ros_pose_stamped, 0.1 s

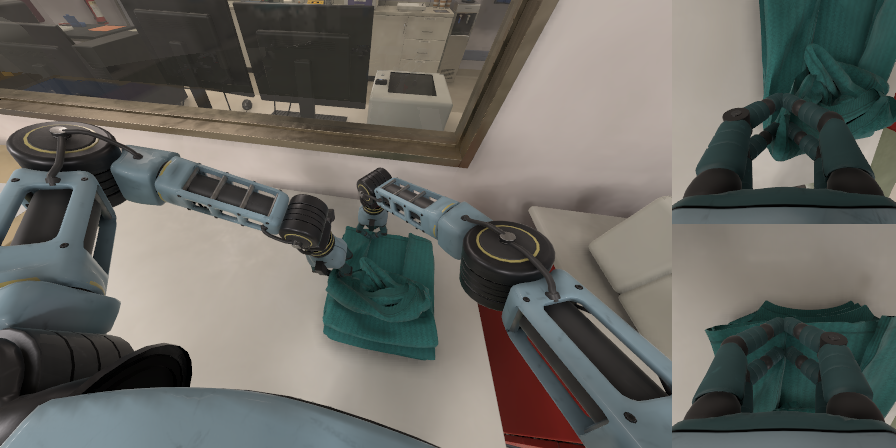R 589 25 87, 17 -6 -98, 7 -100 7, 0, tips 19 -5 130, 19 5 131, -19 8 130, -19 -8 130. L 389 88 172, 22 -19 -96, 6 -98 21, 0, tips 19 3 131, 19 -5 132, -19 -9 130, -19 7 130. Base. Head 15 50. Camera 129 21 656, 62 17 -77, 26 -97 0
right_pose: {position: {x: 0.5890, y: 0.0252, z: 0.0871}, orientation: {x: 0.995, y: 0.037, z: 0.085, w: 0.033}}
right_gripper: {position: 0.0000}
right_thumb: {thumb_x: 0.0186, thumb_y: -0.0053, thumb_z: 0.1303}
right_index: {index_x: 0.0186, index_y: 0.0054, index_z: 0.1313}
right_middle: {middle_x: -0.0186, middle_y: 0.0080, middle_z: 0.1295}
right_ring: {ring_x: -0.0186, ring_y: -0.0082, ring_z: 0.1295}
left_pose: {position: {x: 0.3889, y: 0.0883, z: 0.1717}, orientation: {x: 0.988, y: 0.043, z: 0.107, w: 0.101}}
left_gripper: {position: 0.0000}
left_thumb: {thumb_x: 0.0187, thumb_y: 0.0033, thumb_z: 0.1305}
left_index: {index_x: 0.0186, index_y: -0.0052, index_z: 0.1323}
left_middle: {middle_x: -0.0186, middle_y: -0.0093, middle_z: 0.1303}
left_ring: {ring_x: -0.0186, ring_y: 0.0074, ring_z: 0.1301}
base: {forward: 0.0000, left: 0.0000, turn_left: 0.000}
head: {pan: 0.262, tilt: 0.873}

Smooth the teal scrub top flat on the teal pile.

right_pose: {position: {x: 0.5892, y: 0.0235, z: 0.0884}, orientation: {x: 0.995, y: 0.039, z: 0.071, w: 0.059}}
right_gripper: {position: 0.0196}
right_thumb: {thumb_x: 0.0186, thumb_y: -0.0185, thumb_z: 0.1316}
right_index: {index_x: 0.0186, index_y: 0.0180, index_z: 0.1317}
right_middle: {middle_x: -0.0186, middle_y: 0.0201, middle_z: 0.1315}
right_ring: {ring_x: -0.0186, ring_y: -0.0198, ring_z: 0.1315}
left_pose: {position: {x: 0.3889, y: 0.0886, z: 0.1717}, orientation: {x: 0.988, y: 0.043, z: 0.107, w: 0.102}}
left_thumb: {thumb_x: 0.0186, thumb_y: -0.0286, thumb_z: 0.1066}
left_index: {index_x: 0.0186, index_y: 0.0408, index_z: 0.0873}
left_middle: {middle_x: -0.0186, middle_y: 0.0335, middle_z: 0.0933}
left_ring: {ring_x: -0.0186, ring_y: -0.0353, ring_z: 0.0921}
base: {forward: -0.0003, left: 0.0000, turn_left: 0.000}
head: {pan: 0.260, tilt: 0.872}
